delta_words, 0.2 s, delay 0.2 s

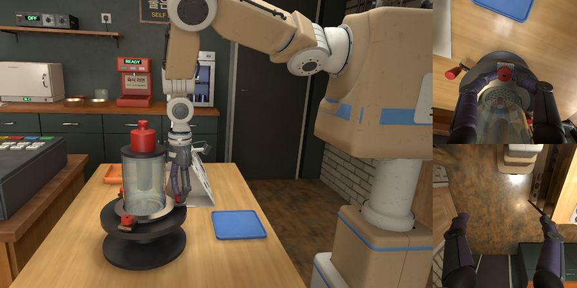R 590 6 1098, 0 100 0, -100 0 -10, 126, tips 0 -74 146, 0 74 147. L -85 347 702, 0 100 0, 48 0 -88, 19, tips 0 17 145, 0 -18 145. Base. Camera 480, 1 27 96, 100 -4 0

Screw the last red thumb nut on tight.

R right 0 tipaway 0 L right 0 cw 16 close 15t500464477i500548464 B500500500
